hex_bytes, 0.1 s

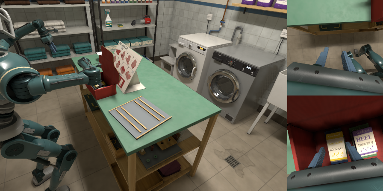R -324 662 1103, 34 91 23, 56 0 -83, 63. L -688 478 1278, 27 96 9, 24 2 -97, 40. Base. Camera 697, 2 57 82, 100 -4 0

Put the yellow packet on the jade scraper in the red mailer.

8068007FD8008008006CF800800800800800800A2F800800800
